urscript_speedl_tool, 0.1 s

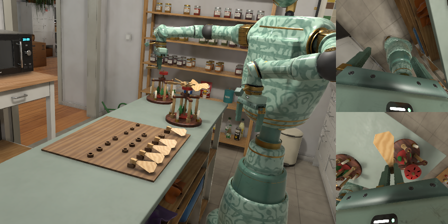R -31 270 1748, 1 100 0, -34 0 94, 11. L 345 344 1029, 1 100 0, -39 0 92, 110. Base. Camera 504, 3 30 95, 100 -10 0

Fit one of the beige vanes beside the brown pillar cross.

speedl(in_tool([-0.048, 0.159, 0.002, -0.08, -0.05, 0.72]), a=5) # right
rq_move(233) # right
speedl(in_tool([0.000, 0.000, 0.000, 0.00, 0.00, 0.00]), a=5) # left
rq_move(0) # left
set_base([0.000, 0.000, 0.00])
